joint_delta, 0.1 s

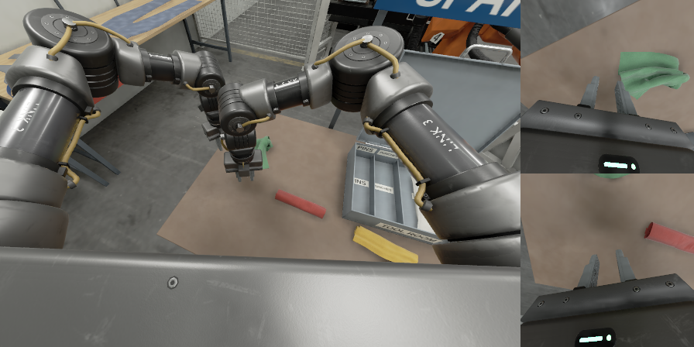R joints 96 -11 -109 92 -70 5 5, 432 64 964, 0 0 -100, 13 -99 0, 31. L joints 99 14 -120 82 -63 12 13, 579 159 959, -1 0 -100, 57 -82 0, 30. Torso joints 812. Base. Head 2 58. Camera 120 2 1493, 53 2 -85, 4 -100 0

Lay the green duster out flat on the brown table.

R487513502479493495558500 L486490500475503495513500 B500500500 E501500
